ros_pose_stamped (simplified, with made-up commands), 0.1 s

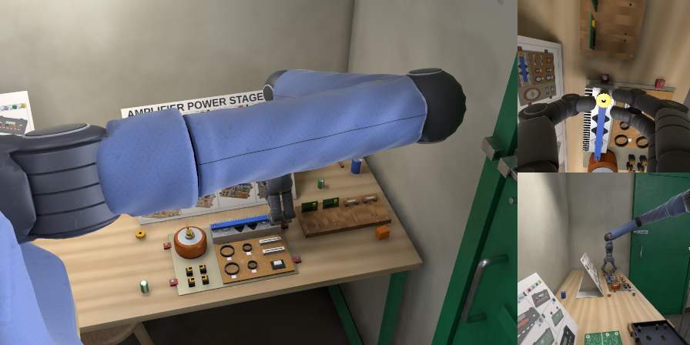R 508 -664 59, 0 1 -100, -100 1 0, 21, tips 0 -23 158, 15 21 161, -15 21 160. Base. Camera -591 -313 1180, 73 -21 -65, -27 -96 -1
pose: {position: {x: 0.5080, y: -0.6637, z: 0.0590}, orientation: {x: -0.704, y: 0.711, z: 0.001, w: 0.004}}
gripper: {position: 0.0214}
thumb: {thumb_x: 0.0000, thumb_y: -0.0229, thumb_z: 0.1582}
index: {index_x: 0.0152, index_y: 0.0212, index_z: 0.1606}
middle: {middle_x: -0.0152, middle_y: 0.0210, middle_z: 0.1598}
base: {forward: 0.0000, left: 0.0000, turn_left: 0.000}

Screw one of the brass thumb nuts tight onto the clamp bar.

pose: {position: {x: 0.5073, y: -0.6634, z: 0.0593}, orientation: {x: -0.838, y: 0.545, z: -0.002, w: 0.004}}
gripper: {position: 0.0217}
thumb: {thumb_x: 0.0000, thumb_y: -0.0228, thumb_z: 0.1582}
index: {index_x: 0.0152, index_y: 0.0213, index_z: 0.1605}
middle: {middle_x: -0.0152, middle_y: 0.0205, middle_z: 0.1597}
